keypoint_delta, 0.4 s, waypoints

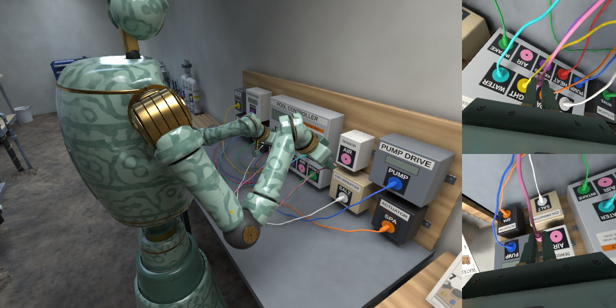R 284 409 647, 66 72 24, -34 0 94, 12. L 184 488 914, 65 70 32, -60 20 78, 11. Base. Camera 655, -3 48 88, 100 6 0

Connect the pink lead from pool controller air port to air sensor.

R547505517491500532495500507 L519565500521497463503501478 B500500500
